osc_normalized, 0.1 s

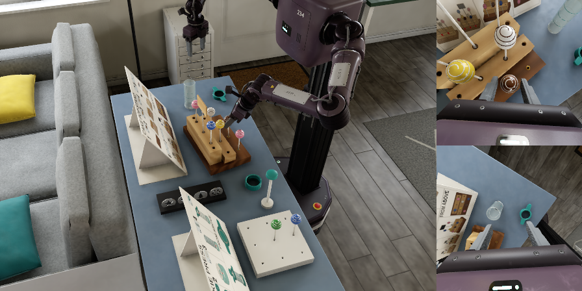R 406 -289 273, 0 0 -100, -93 -36 0, 70. L 423 27 119, 33 -37 -87, -74 -67 1, 46. Base. Camera 1083 1094 1257, -35 -61 -71, -87 49 2

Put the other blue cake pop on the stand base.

[0.000, 0.000, 0.000, 0.000, 0.000, 0.000, -0.27, -0.008, 0.016, 0.033, 0.000, 0.000, 0.000, 0.16, 0.000, 0.000, 0.000]
